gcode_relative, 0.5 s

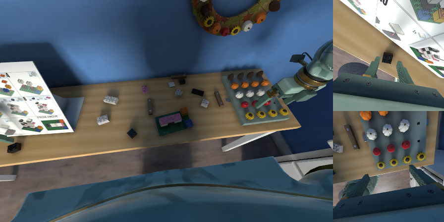R 354 -445 140, 0 0 -100, 0 -100 0, 110. L 358 613 60, 1 0 -100, 34 -94 1, 47. Base. Camera 166 -8 529, 47 -6 -88, -13 -99 0

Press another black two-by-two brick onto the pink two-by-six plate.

T2 G91 G1 X-6.0 Y0.8 Z-16.4 A0.0 B0.0 C-0.2 S46.8
